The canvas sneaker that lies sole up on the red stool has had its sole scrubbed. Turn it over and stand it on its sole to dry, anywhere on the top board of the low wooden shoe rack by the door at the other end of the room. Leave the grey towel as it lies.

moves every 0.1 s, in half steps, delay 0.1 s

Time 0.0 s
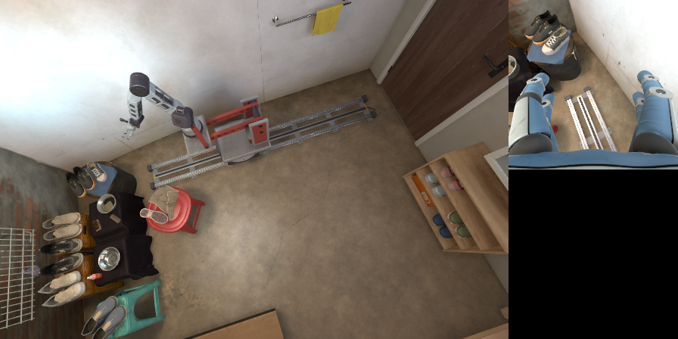C572 R209888464428570504509503600126t518426647i518574647m482574647r482426647e305764470

hold
B504500502
B513500508
B526500517
B539499525
B551498532
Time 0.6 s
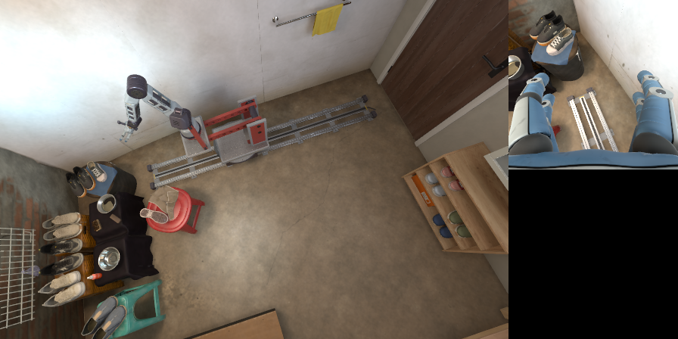C572 R204888456428569502506503600126t518426647i518574647m482574647r482426647e301764466

B559497538
B565496542
B567494543
B567491543
B564489541
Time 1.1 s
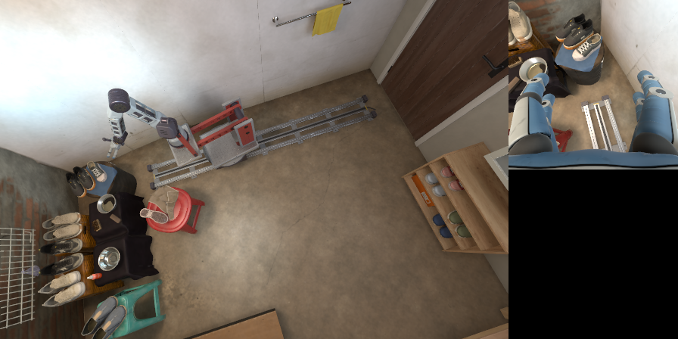C572 R182888419429570492492503600126t518426647i518574647m482574647r482426647e278764443

B558489538
B549490532
B537491525
B525493517
B512497509
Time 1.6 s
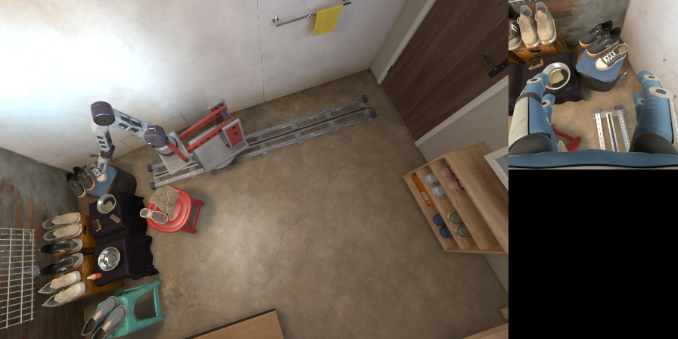C572 R166888390430570484481503598126t518426647i518574647m482574647r482426647e258764422

hold
hold
hold
hold
hold
R505502491502494501500t500503500i500497500m500497500r500502500
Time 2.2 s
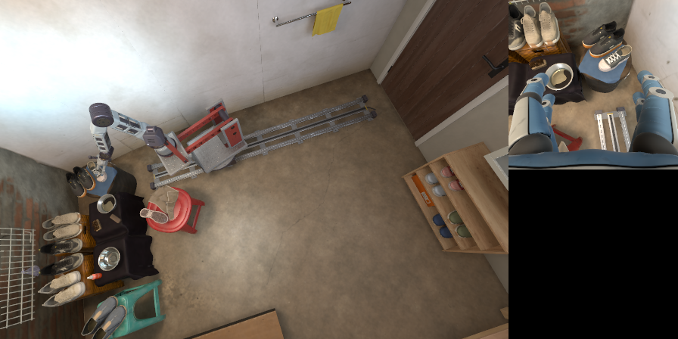C572 R165888387430570483480503598126t518426647i518574647m482574647r482426647e256764420

R510506480503486503500t500505500i500495500m500495500r500505500
R517512461507474506500
R525520443510464509500t500504500i500496500m500496500r500504500
R536528419511448512500t500501500i500499500m500499500r500501500
R545534403511436513500t500509502i500485503m500485503r500514503
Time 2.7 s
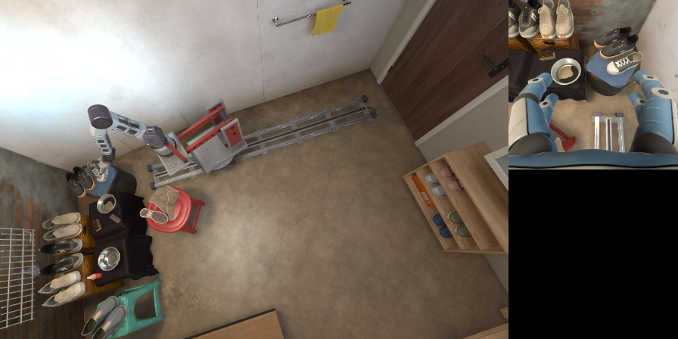C572 R169891378431567473460496592119t518432647i518567647m482567647r482432647e254765418

R553538395505430512500t500499500i500500499m500500499r500500499
R556542391500428508500t500501500i500498500m500498500r500502500
R557546394495428505500t500511501i500484501m500484501r500516501
R557550394491428502500t500500499i500503499m500503499r500498499
R560552401488428497500
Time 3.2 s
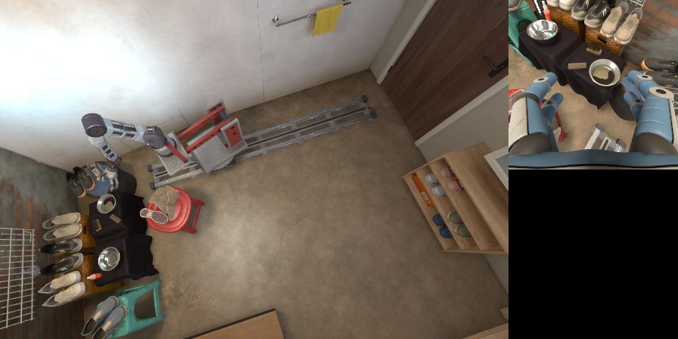C572 R184901351453563438416489553098t518441648i518555649m482555649r482445649e243771408

R559554404487428494500r500489498
R559558411486426492500
R560562415484424489500
R557562425485424487500
R555562432487424488500
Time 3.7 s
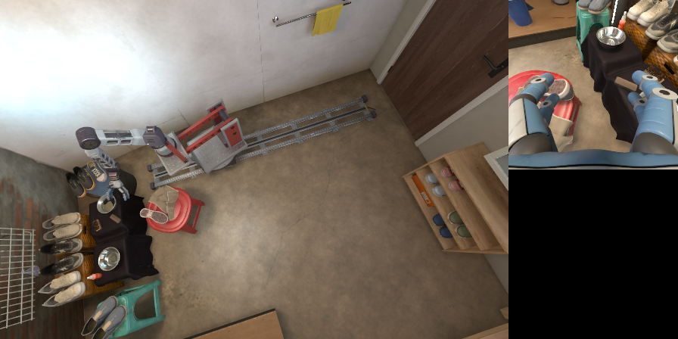C572 R201915327504556417400498494116t518434646i518566647m482566647r482434647e223787395

R550562442488424492500
R548562447491424495500
R544562454494424498500
R541560460498424501500
R535558464500426506500
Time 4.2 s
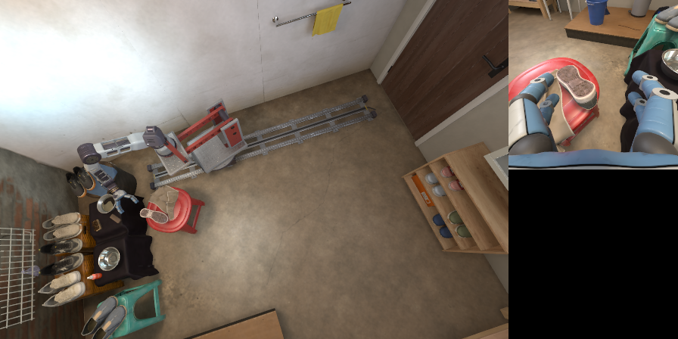C572 R215931314558549434425500434116t518434646i518566647m482566647r482434647e210810380

R532552468504430509500
R526544476505440510500
R520536483505450510500
R513526489504466507500
R509516492502480507500
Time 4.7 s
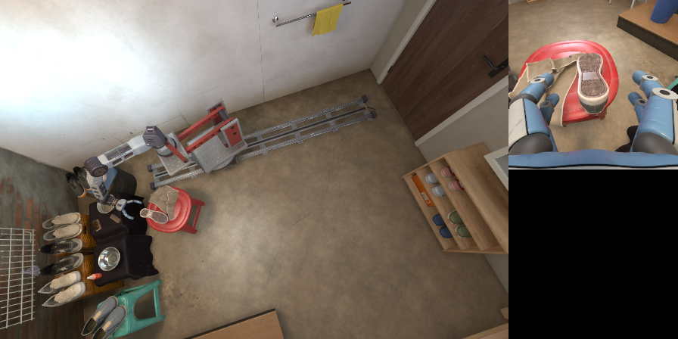C572 R222942309579556474469499405116t518434646i518566647m482566647r482434647e211828365

R505506497501492502500
hold
R500500500
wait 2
R501508498t500505500i500496500m500496500r500503500
R502518499499500496500t500506500i500495500m500495500r500505500
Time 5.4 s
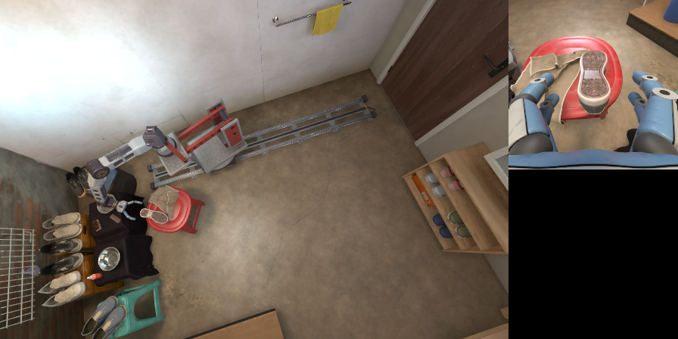C572 R223944308579557479474500403116t518434646i518566647m482566647r482434647e212831362

R507538498497500489500i500495500m500495500
R509554496496500484500i500496500m500496500r500504500
R512566493495500482500t500501500i500497500m500497500r500503500
R515568492494500477500t500502500
R521568491493500475500t500504501i500491501m500491501r500509501
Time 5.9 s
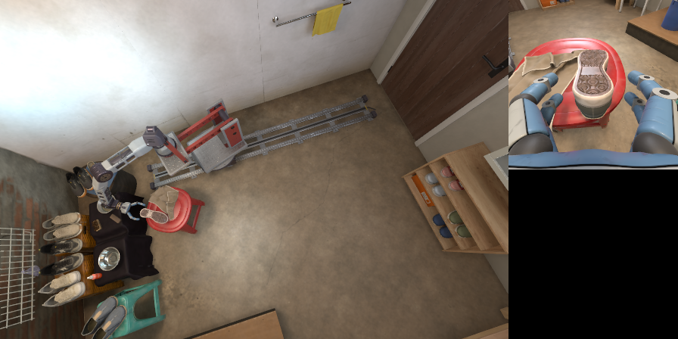C572 R225955307585547478475500403102t518441646i518559647m482559647r482441647e209844359

R523562492493500475500t500499500i500499500m500499500r500501500
R523548492493500479500t500502500i500497500m500497500r500502500
R521536493495500482500t500505499i500497499m500497499r500503499
R516522496496500486500t500509500i500493500m500493500r500508500
R509514498t500510500i500491500m500491500r500510500
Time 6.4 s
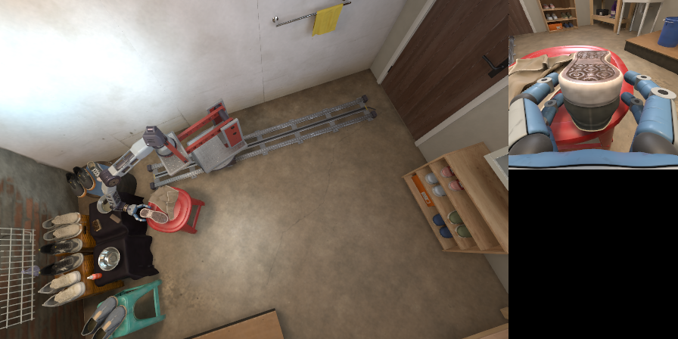C572 R231967305593529476475500403091t518446646i518553646m482553646r482447647e208867357

R504506499499500498500t500509500i500495500m500495500r500505500
R502502499t500506500i500495500m500495500r500504500
Rt500497500i500495500m500495500r500505500
Rt500503500i500485499m500485499r500515499
Rt500513499i500474496m500474496r500526496
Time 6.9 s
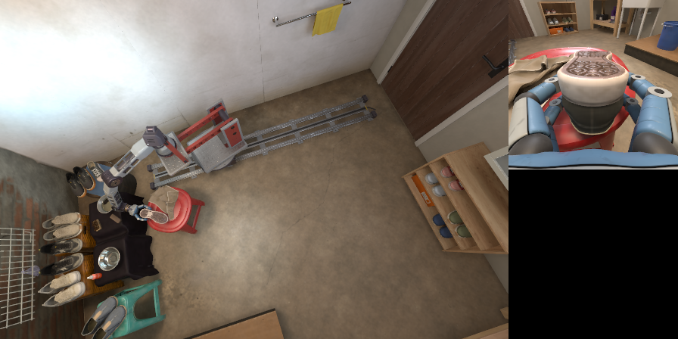C572 R232968305593527476475500403073t518454647i518543647m482543647r482457647e209871357

Rt500523496i500466491m500466491r500535491
Rt500521497r500535491
Rt500520497i500470492
Rm500473493
hold
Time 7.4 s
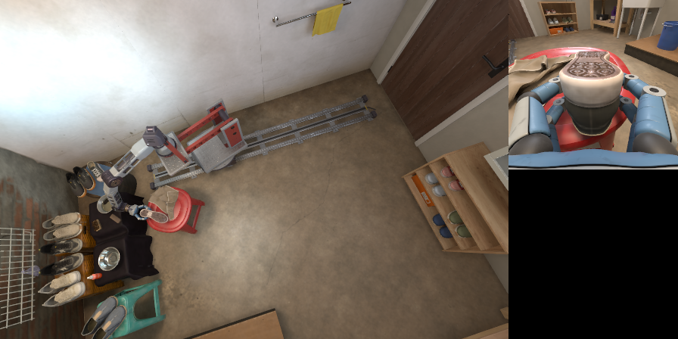C572 R232968305593527476475500403055t518462646i518532645m482532646r482464646e209871357

Ri500475493
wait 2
R498492499
R498482499
R498460499
R500442500
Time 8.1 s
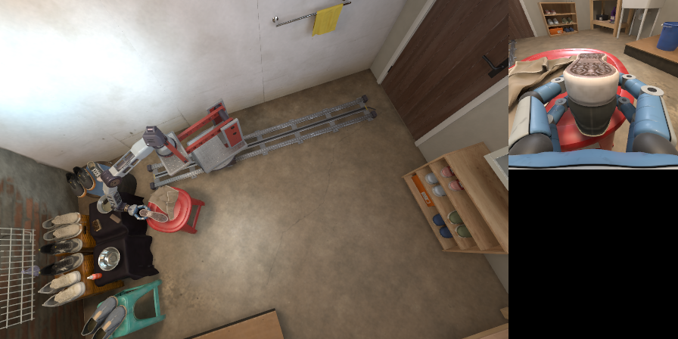C572 R232966305593527476475500403049t518465646i518530645m482529645r482467646e208870357

R498416499498500499500
R496402501494500500500
R492386500474498509500
R492384500456496516500
R492394500441496525500
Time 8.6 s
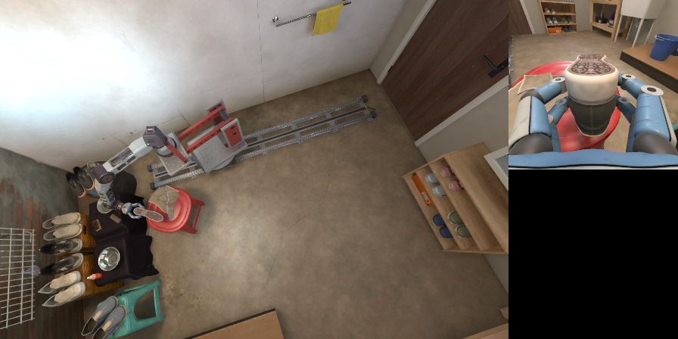C572 R231943305592529473476488404048t518465646i518529645m482529645r482467646e209849358

R491412502433494529500
R489424501430494534500
R490430499431494536500
R490434499435494540500
R490436499435492544500
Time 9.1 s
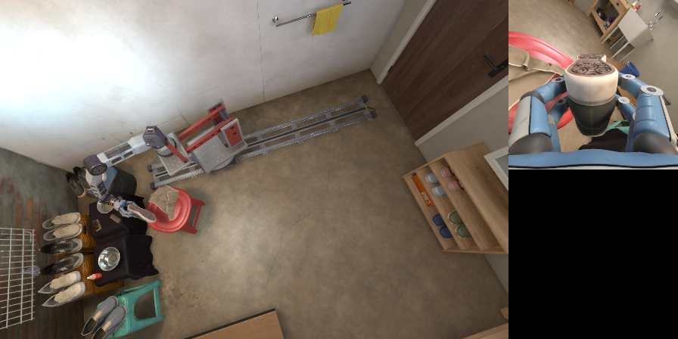C572 R228923304585535460493432427048t518465646i518529645m482529645r482467646e212824366

R488438499437490546500
R488442499439490547500
R487446501442488550500
R487446501443488552500
R486448498447486555500
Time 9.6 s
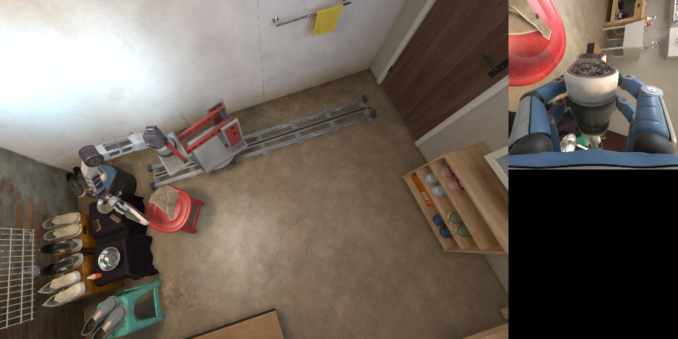C572 R225908304573543446533410472048t518465646i518529645m482529645r482467646e219805374

R486452498449486556500
R484454498452484559500
R484456498453482562500
R484458498457480563500
R486462498459478563500
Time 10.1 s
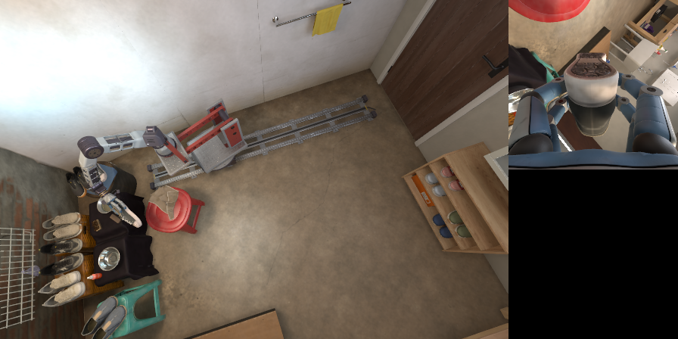C572 R220897303557550435575436516048t518465646i518529645m482529645r482467646e227791382

R484464498463476562500i499479494r499527492
R482468497466476561500
R480468496472478552500
R480470496478480541500
R482476497486486527500
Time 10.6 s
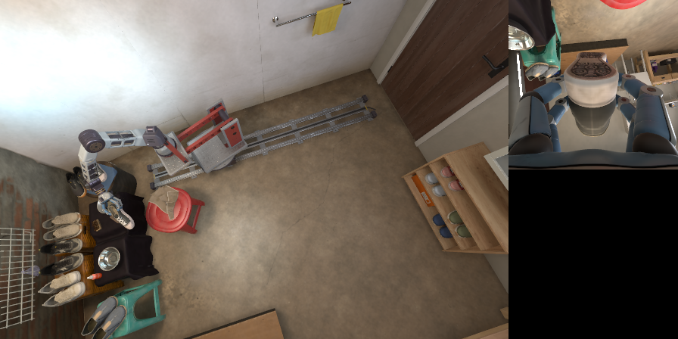C572 R215888302544557430588488545048t518465646i518529645m482529645r482467646e234783389

R484480498491494516500
R490488497496498507500
hold
hold
hold
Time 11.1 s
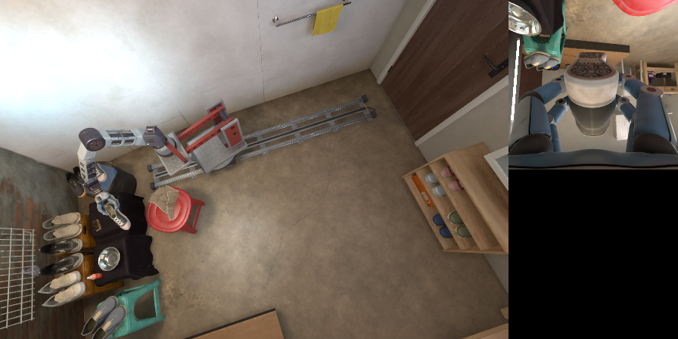C572 R212885301541557429587500550048t518465646i518529645m482529645r482467646e236781390

B499500500
R499498502 B498500501
B496501502
B493502504
B490503507
B487504509
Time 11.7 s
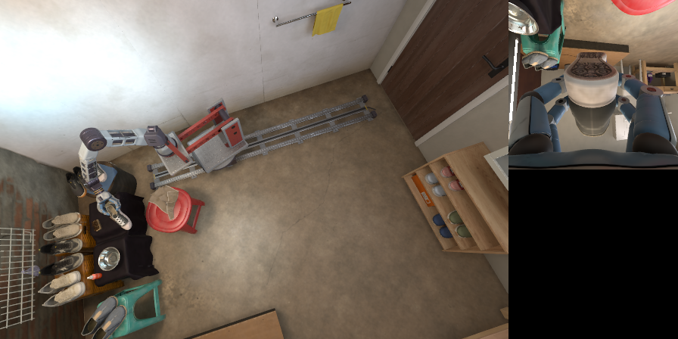C572 R216885301542557429586499551048t518465646i518529645m482529645r482467646e238781390

B484505511
B480507512
B477508514
Rt501513497i499479495m499479494r499527492 B474509516
Ri499479495m499479494r499527492 B472510517
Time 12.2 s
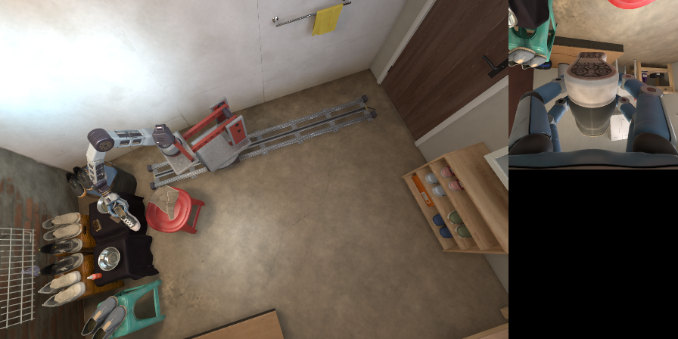C572 R233885298545557431584499554048t518465646i518529645m482529645r482467646e250781389

Ri499479494m499478493r499527492 B469511519
B466513521
B464515523
B461516525
B458518526
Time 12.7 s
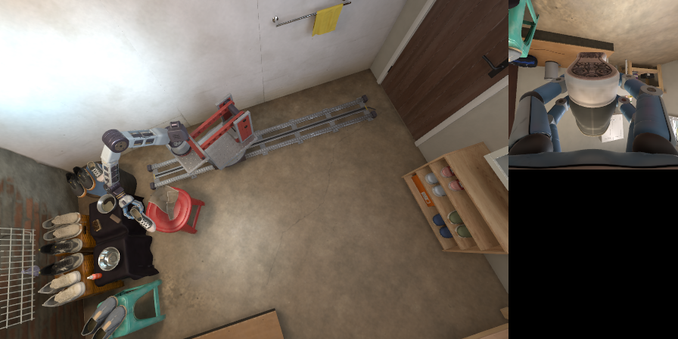C572 R264885295549557435580499560048t518465646i518529645m482529645r482467646e273781387

R500498500 B455521528
B453523529
B451525530
B449527532
B447529533
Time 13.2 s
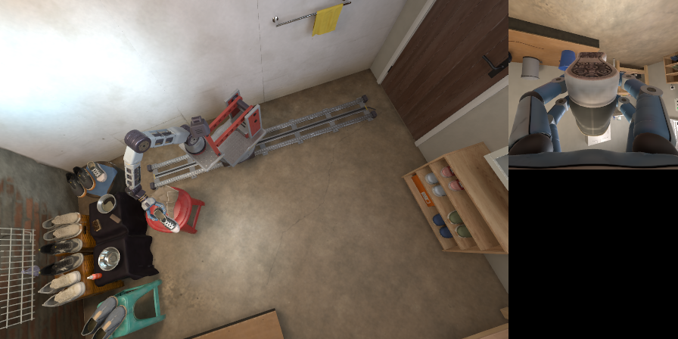C572 R308885293556557440573499568048t518465646i518529645m482529645r482467646e307781385

B445532534
B444536535
B443538536
B442540537
B441543538
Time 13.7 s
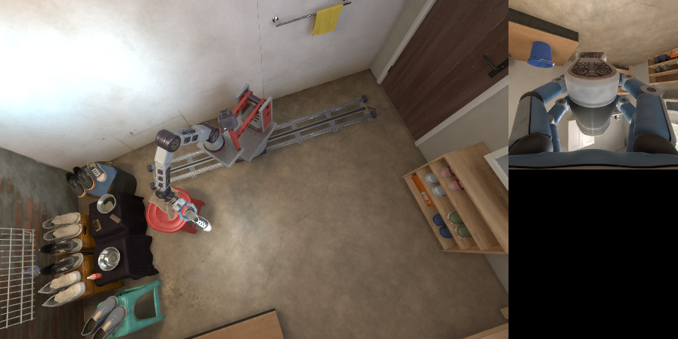C572 R365885293563557447565499576048t518465646i518529645m482529645r482467646e352781385

B440546539
B440549540
B441551540
B442554541
B443556541
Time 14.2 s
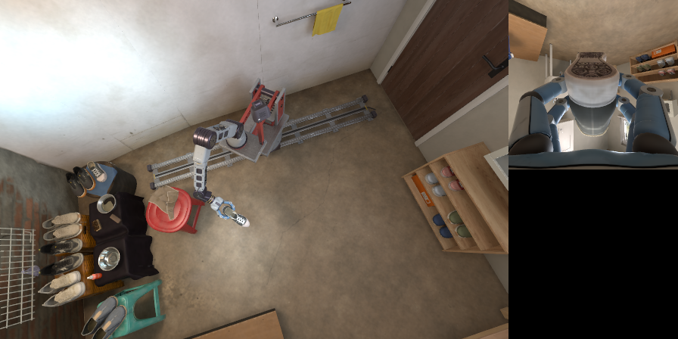C572 R432885298569557457553499585048t518465646i518529645m482529645r482467646e406781387

B443558541
B444560541
B446563541
B448564542
B450565542
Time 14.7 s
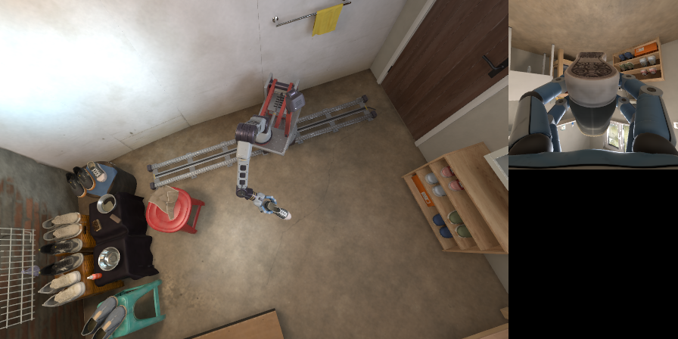C572 R504885308575557467541499591048t518465646i518529645m482529645r482467646e464781393

B452566542
B454567541
B457568541
B460568540
B462568540
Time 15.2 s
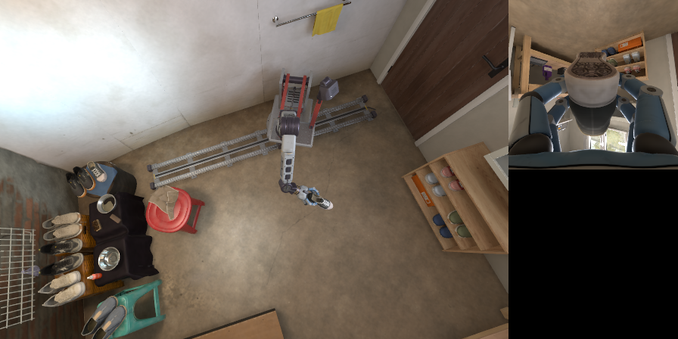C572 R576885322579557478527500596048t518465646i518529645m482529645r482467646e524781401

B465567539
B468567539
B470566538
B473565537
B476563536
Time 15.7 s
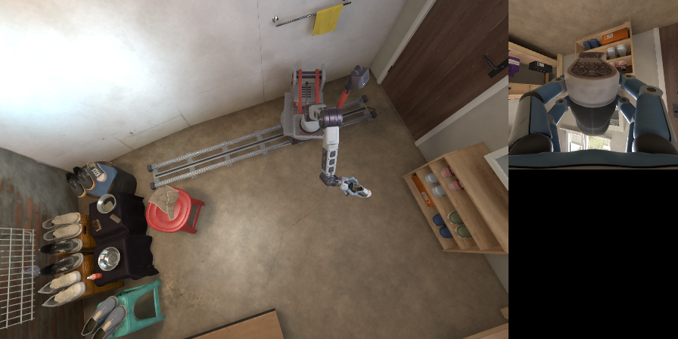C572 R642885340581557489513500599048t518465646i518529645m482529645r482467646e580781412

B478561535
B480559534
B483557533
B485555532
B486553530
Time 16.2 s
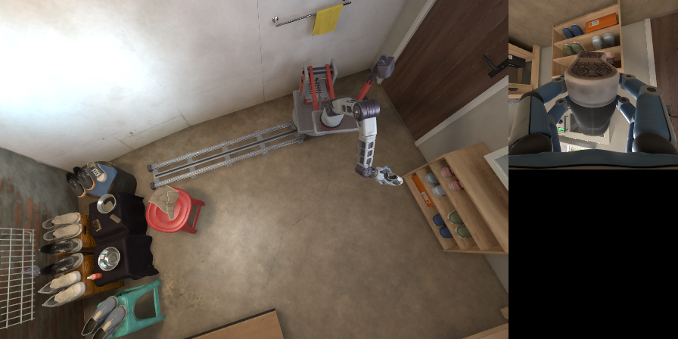C572 R698885358582557499501500600048t518465646i518529645m482529645r482467646e629781423

B488550529
B491547527
B492544526
B493541524
B494538523
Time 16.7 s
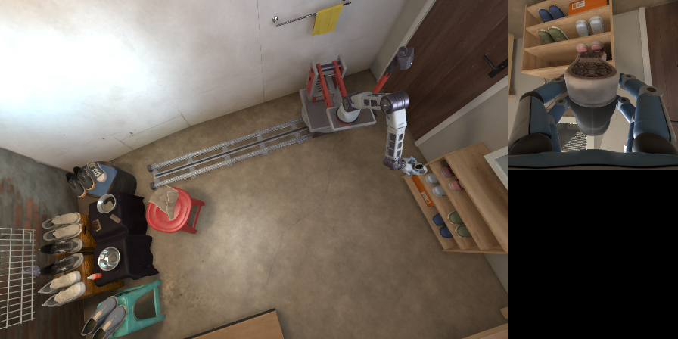C572 R741885375582557507492500600048t518465646i518529645m482529645r482467646e667781433

B496535521
B496532520
B497529518
B498526516
B499523513
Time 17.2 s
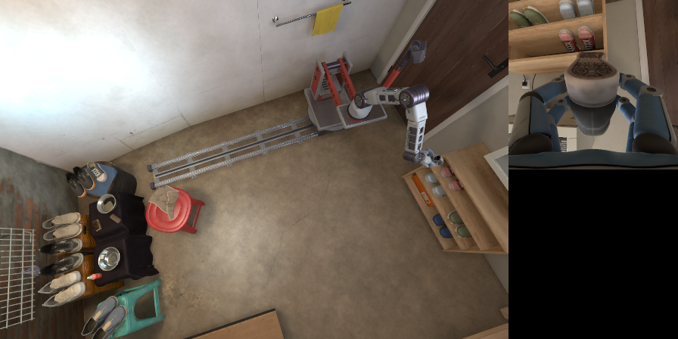C572 R771885388581557513484500599048t518465646i518529645m482529645r482467646e694781442

B499519512
B499516510
B499513508
B499510506
B500507505
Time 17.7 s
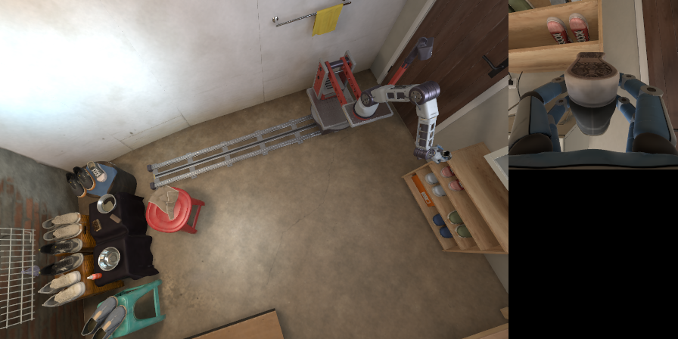C572 R786885395580557516481500598048t518465646i518529645m482529645r482467646e708781446

hold
hold
hold
hold
hold
R511502499501500498500
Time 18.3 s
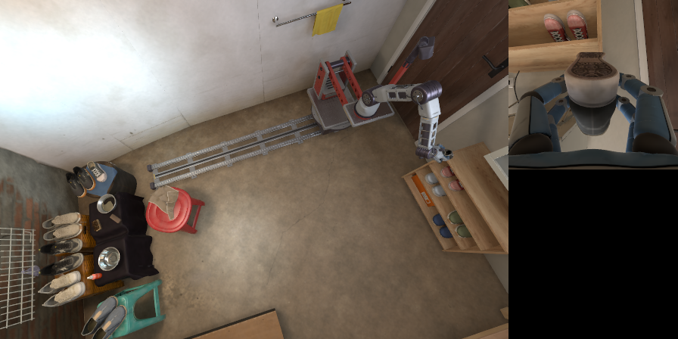C572 R788885397580557516480500598048t518465646i518529645m482529645r482467646e711781447

R523506498501500496500
R547514497502498492500
R564518493501496488500
R586526491504496480500
R596530490505494474500
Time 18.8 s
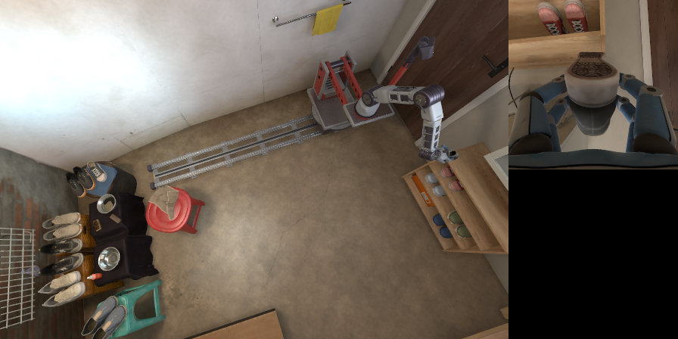C572 R799888396583553519478500598048t519465646i518529645m482529645r482467646e716785444

R601538489506494471500
R599538489507494469500
R599542489508494465500
R599544489509492463500
R595548490507492462500
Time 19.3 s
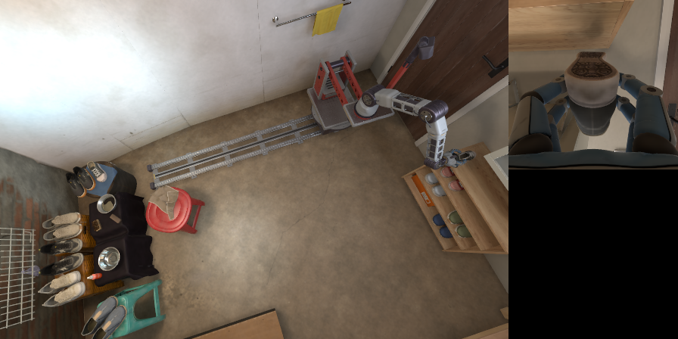C572 R825898394592529527472500596048t519465646i518529645m482529645r482467646e732805431

R590552490507492462500
R586560489507494467500
R581564492506494473500
R564560493503498482500
R545554494503500490500
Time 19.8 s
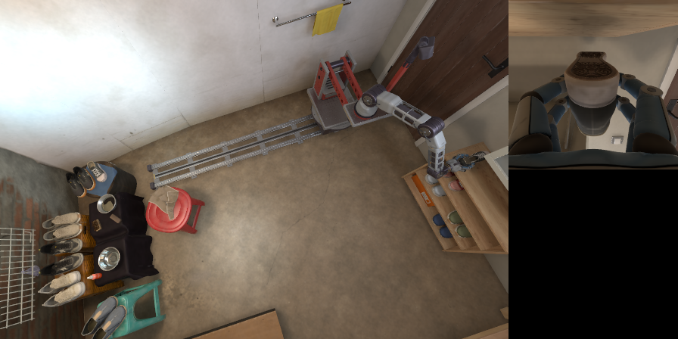C572 R847911392594503534466503594048t519465646i518529645m482529645r482467646e747838423

R526542495
R515532498
R508518500
R504512499
hold
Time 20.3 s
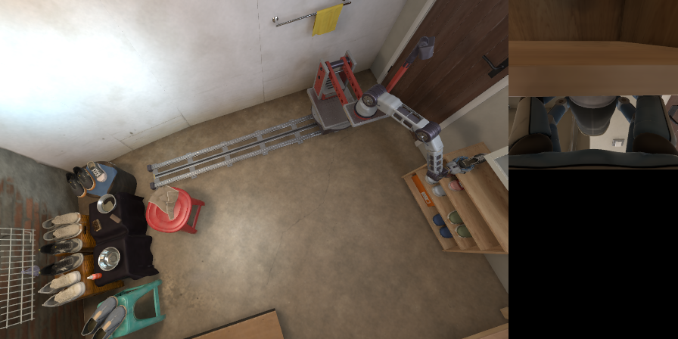C572 R852920391594500534466502594048t519466646i518529645m482529645r482467646e751852422

hold
hold
hold
Rt500510498i499484497m499483496r499520495
Rt500503499i500494499m500494499r500507499
Rt500499500i500500501m500501500r500499500
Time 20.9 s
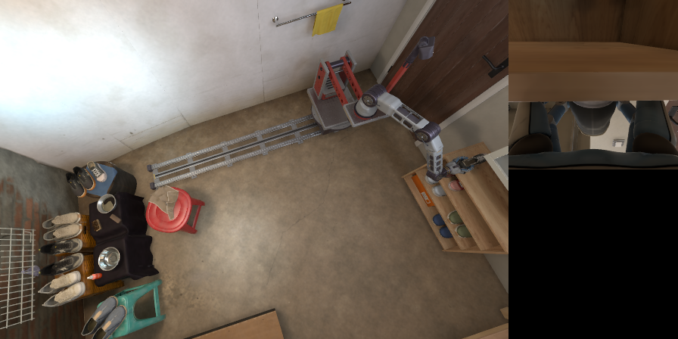C572 R852921391594500534466502594049t518465646i518530646m482529646r482467646e751853422

Ri500500499
Ri500500499
Rt500501500m500500499r500501500
Rt500498500i500501500m500501500r500499500
Rt500494500i500507501m500508500r500495500
Rt500490500i500513501m500514500r500490500
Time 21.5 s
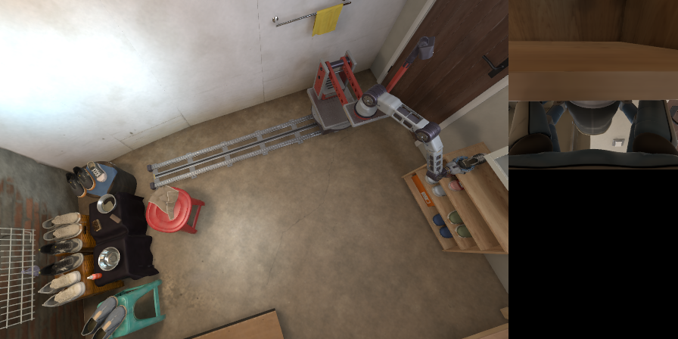C572 R852921391594500534466502594058t519461646i518534646m482534646r482463646e751853422

Rt500487500i500516500m500516500r500486500
Rt500492500i500511500r500490500
Rt500498500i500505500m500505500r500496500
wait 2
R498500499
R492500498t500497500i500504500m500504500r500496500
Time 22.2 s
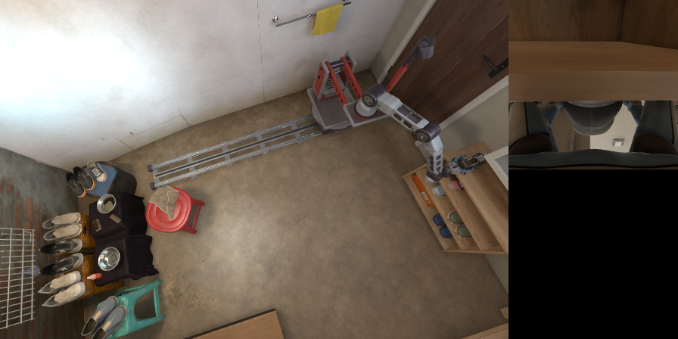C572 R852920391594500534466502594085t519450646i518550646m482550646r482450646e751853422

R483496495t500493500i500507500m500507500r500493500
R468490489499500502500t500490500i500510500m500510500r500490500
R451484482499500504500t500489500i500511500m500511500r500489500
R434476475496500513500t500489500i500511500m500511500r500489500
R425466472494500521500t500490500i500511500m500511500r500489500
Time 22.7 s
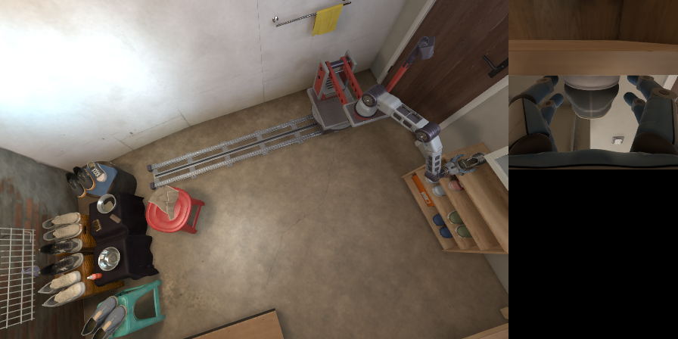C572 R846919389594501534466502594105t519439646i518560647m482560646r482440647e748849421

R424458474490500528500t500493501i500510500m500510500r500490500
R429462478491500533500t500494500
R437458480490498535500t500497500
R441460479490498535500
R447458481491500533500
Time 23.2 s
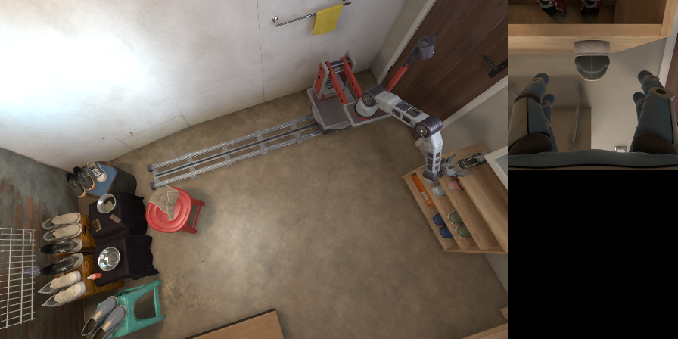C572 R828910383591525532466501594126t519426647i518574647m482574646r482426647e736827420

R455462483492500529500
R466470488494500521500
R477480491496500513500
R488490497
hold
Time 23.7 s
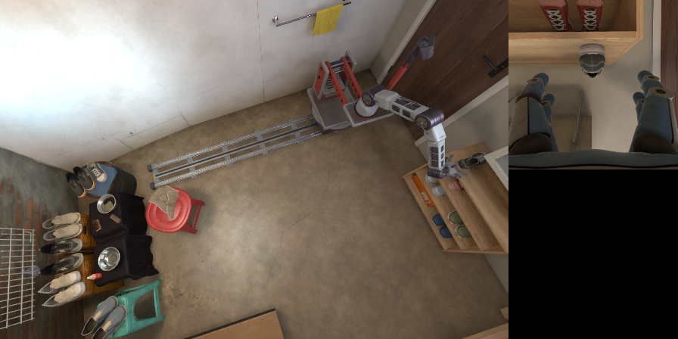C572 R818902379584546530467500594126t519426647i518574647m482574646r482426647e730813424

R500500500
hold
hold
hold
hold
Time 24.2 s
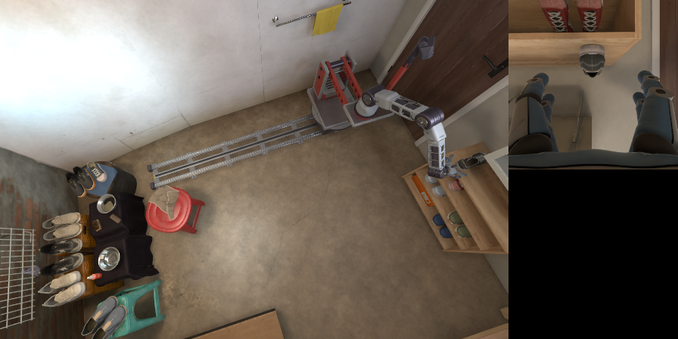C572 R817902379583546530466500594126t519426647i518574647m482574646r482426647e729812425

hold
hold
hold
hold
hold
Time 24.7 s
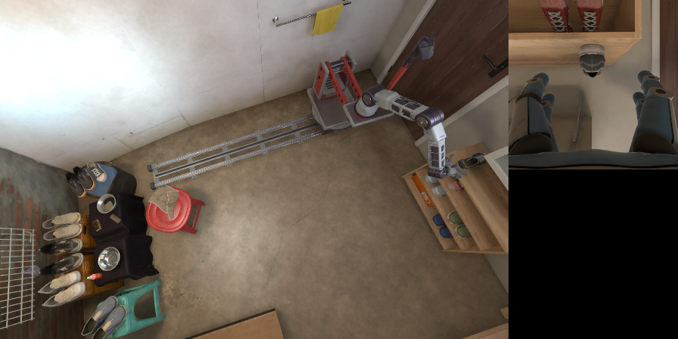C572 R817902379583546530466500594126t519426647i518574647m482574646r482426647e729812425

done
